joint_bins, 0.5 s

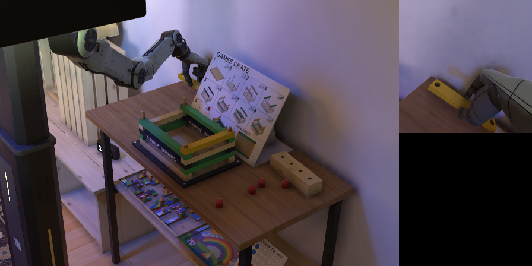R joints -30 46 50 -21 -64 35, 792 342 56, 0 0 -100, 100 -3 0, 8, tips 20 38 148, 21 77 150, 8 54 76, -13 50 68. Torso joints 654. Base. Camera -665 -1613 1289, 52 68 -52, 80 -60 0

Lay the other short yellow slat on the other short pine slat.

128 128 137 129 120 125 0 128 128 128 128 128 128 128 128 128 128 129 128 128 128 128 128
